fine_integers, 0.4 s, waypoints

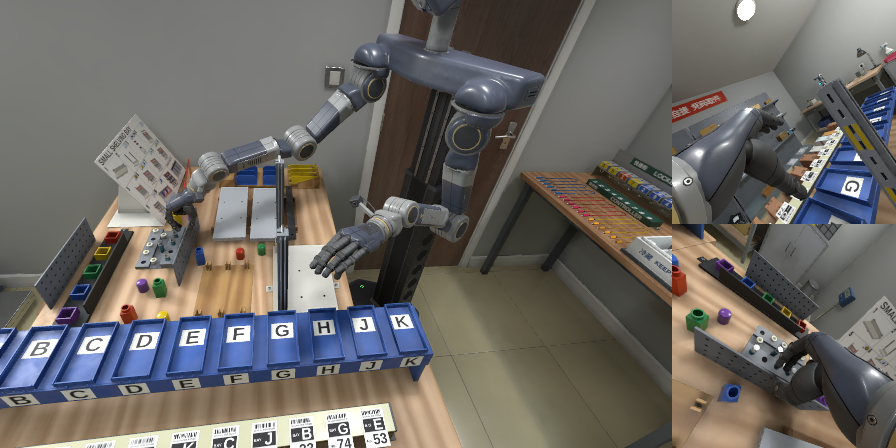R 725 -246 922, 0 0 -100, 89 -46 0, 20, tips 15 30 124, 23 64 126, 6 65 126, -10 40 66, -21 39 59. L 538 287 1115, 72 15 -68, -65 -18 -74, 96, tips 15 12 123, 21 -106 124, 4 -106 125, -13 -107 122, -28 -104 102. Base. Camera 834 667 1610, -49 -62 -61, -83 56 10
72521,-24569,92161,-26810,-16353,7,1981,1519,2952,12422,2338,6412,12584,635,6454,12550,-964,4022,6583,-2137,3932,5948,53844,28673,111462,-19125,14868,-6937,9600,1507,1199,12309,2108,-10567,12423,401,-10621,12529,-1253,-10689,12155,-2814,-10439,10221,0,0,0

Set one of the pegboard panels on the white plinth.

72575,-24508,88414,-26819,-16298,-25,2009,1529,2921,12429,2340,6406,12586,622,6426,12516,-971,3977,6550,-2120,3932,5955,53856,28683,111429,-19116,14861,-6948,9600,1507,1199,12309,2108,-10567,12423,401,-10621,12529,-1253,-10689,12155,-2814,-10439,10221,-15,5,0
